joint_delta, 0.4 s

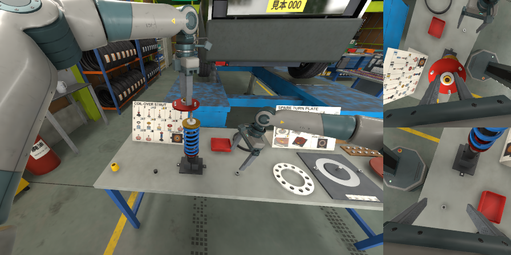R joints 94 51 -102 106 -83 69 -43, 591 -240 148, 1 24 -97, 100 9 3, 122. L joints 124 10 -108 69 -55 92 -9, 654 21 441, 0 0 -100, -90 -44 0, 41. Torso joints 688. Base. Head 0 36. Camera 144 -3 668, 81 0 -59, 0 -100 0

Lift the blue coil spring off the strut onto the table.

R504544558541555426626500 L505606490530471525430487 B500500500
